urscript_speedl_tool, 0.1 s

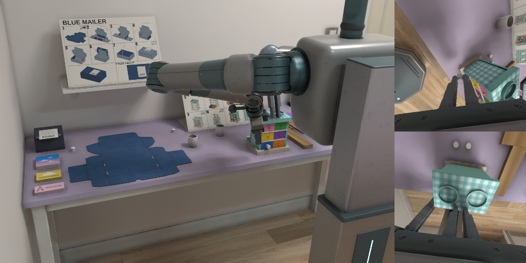R 340 585 1553, 12 93 -35, 95 0 32, 14. L 261 667 1478, 20 88 44, -6 -43 90, 16. Base. Camera 762, 1 39 92, 100 -1 0

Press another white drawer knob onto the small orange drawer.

speedl(in_tool([0.000, 0.000, 0.000, 0.00, 0.00, 0.00]), a=5) # right
rq_move(227) # right
speedl(in_tool([-0.094, -0.012, 0.025, -0.01, 0.45, 1.05]), a=5) # left
rq_move(255) # left
set_base([0.000, 0.000, 0.00])
